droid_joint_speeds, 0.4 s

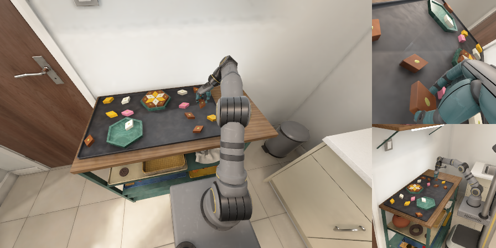R joints 8 39 -16 61 44 95 -112, 526 -42 63, 0 0 -100, 2 100 0, 18, tips 13 16 104, 13 58 105, 5 37 58. Torso joints 380. Base. Camera 15 144 527, 62 -12 -77, -19 -98 0

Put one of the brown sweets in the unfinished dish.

[-0.60, -0.31, 0.13, 0.45, -0.03, -0.49, 0.39, 0.96, 0.000, 0.000, 0.000, 0.000, 0.000, 0.000, 0.000, 0.000, -0.003, 0.000, 0.000, 0.000, 0.000]
